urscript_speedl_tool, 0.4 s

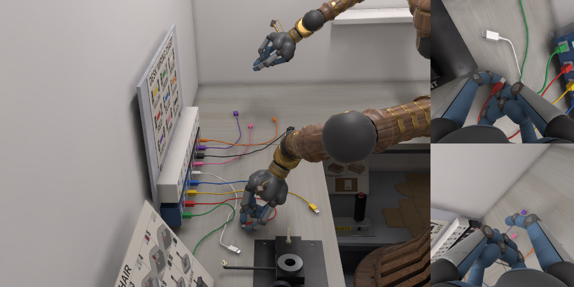R 130 717 1915, -77 63 8, 62 78 -7, 0, tips 0 27 137, 22 0 179, 0 -26 93, -23 1 179. L 41 942 1186, -52 84 -16, -80 -54 -25, 0, tips 0 -26 136, 20 -1 179, 0 26 94, -20 0 179. Base. Camera 962, -3 49 87, 100 6 0

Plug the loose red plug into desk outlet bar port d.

speedl(in_tool([0.000, 0.000, 0.000, 0.00, 0.00, 0.00]), a=5) # right
rq_move(255) # right
set_thumb([0.000, 0.000, 0.000]) # right
set_index([0.000, 0.000, 0.000]) # right
set_middle([0.000, 0.000, 0.000]) # right
set_ring([0.000, 0.000, 0.000]) # right
speedl(in_tool([0.003, -0.012, -0.046, -0.20, 0.01, 0.01]), a=5) # left
rq_move(255) # left
set_thumb([0.000, 0.000, 0.000]) # left
set_index([0.000, 0.000, 0.000]) # left
set_middle([0.000, 0.000, 0.000]) # left
set_ring([0.000, 0.000, 0.000]) # left
set_base([0.000, 0.000, 0.000])
